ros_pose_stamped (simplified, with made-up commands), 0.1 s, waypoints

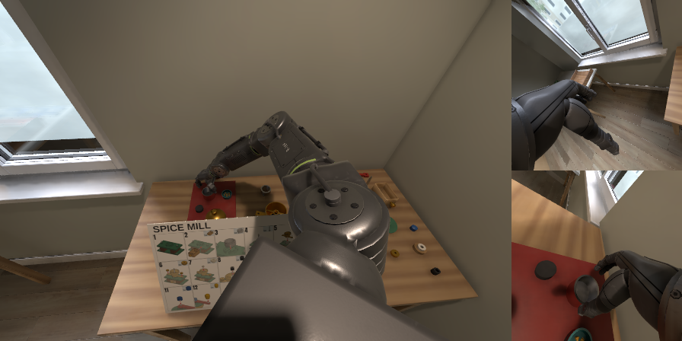R 560 -429 914, 0 0 -100, 100 9 0, 65, tips 13 0 104, 20 78 105, 5 78 105, -8 34 56, -18 33 50. L 463 226 1388, 0 0 -100, -100 0 0, 81, tips 13 10 103, 18 -89 104, 3 -90 105, -11 -90 102, -24 -88 86. Base. Head -59 46. Camera 96 -70 1584, 36 -60 -72, -85 -52 0
right_pose: {position: {x: 0.5600, y: -0.4286, z: 0.9142}, orientation: {x: -0.676, y: -0.737, z: 0.000, w: 0.000}}
right_gripper: {position: 0.0651}
right_thumb: {thumb_x: 0.0127, thumb_y: 0.0002, thumb_z: 0.1045}
right_index: {index_x: 0.0196, index_y: 0.0778, index_z: 0.1053}
right_middle: {middle_x: 0.0054, middle_y: 0.0779, middle_z: 0.1053}
right_ring: {ring_x: -0.0085, ring_y: 0.0335, ring_z: 0.0560}
right_little: {little_x: -0.0179, little_y: 0.0328, little_z: 0.0502}
left_pose: {position: {x: 0.4632, y: 0.2256, z: 1.3875}, orientation: {x: 0.707, y: -0.707, z: -0.001, w: 0.001}}
left_gripper: {position: 0.0806}
left_thumb: {thumb_x: 0.0127, thumb_y: 0.0104, thumb_z: 0.1033}
left_index: {index_x: 0.0178, index_y: -0.0891, index_z: 0.1042}
left_middle: {middle_x: 0.0033, middle_y: -0.0896, middle_z: 0.1052}
left_ring: {ring_x: -0.0106, ring_y: -0.0901, ring_z: 0.1021}
left_little: {little_x: -0.0237, little_y: -0.0879, little_z: 0.0857}
base: {forward: 0.0000, left: 0.0000, turn_left: 0.000}
head: {pan: -1.022, tilt: 0.795}

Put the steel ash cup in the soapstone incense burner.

right_pose: {position: {x: 0.5587, y: -0.4290, z: 0.9080}, orientation: {x: -0.674, y: -0.738, z: 0.001, w: 0.003}}
right_thumb: {thumb_x: 0.0128, thumb_y: 0.0000, thumb_z: 0.1045}
right_middle: {middle_x: 0.0054, middle_y: 0.0781, middle_z: 0.1053}
right_ring: {ring_x: -0.0086, ring_y: 0.0336, ring_z: 0.0562}
right_little: {little_x: -0.0173, little_y: 0.0323, little_z: 0.0497}
left_pose: {position: {x: 0.4635, y: 0.2264, z: 1.3873}, orientation: {x: 0.707, y: -0.707, z: 0.000, w: 0.000}}
base: {forward: 0.0001, left: 0.0001, turn_left: 0.000}
head: {pan: -1.019, tilt: 0.795}
